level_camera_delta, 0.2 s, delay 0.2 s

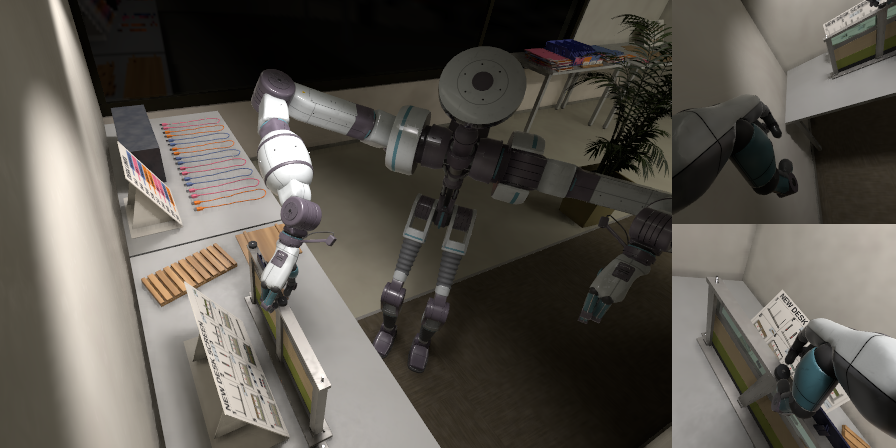R -83 877 734, 0 100 -1, -54 -1 -84, 18, tips 24 31 133, 26 85 135, 9 54 93. L 693 762 654, -1 100 0, 67 1 74, 27, tips 24 -25 133, 25 -90 135, 9 -54 93. Base. Camera 1150, 5 63 78, 100 -8 0

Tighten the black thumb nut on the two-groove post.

R502501498500499500499t500500500i500499499m500500500 L500500500500500500499t500500501i500500500m500500500 B500500500
